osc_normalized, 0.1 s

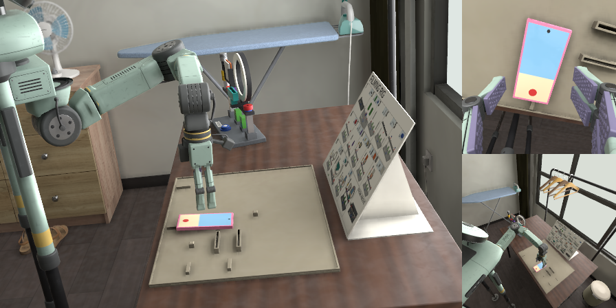R 466 -367 863, -6 1 -100, -26 -97 0, 82. Base. Camera -23 -1596 1497, 39 84 -38, 88 -46 -11

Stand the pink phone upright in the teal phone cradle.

[-0.004, -0.001, -0.021, -0.001, 0.001, -0.080, -0.37, 0.000, 0.000, 0.000]
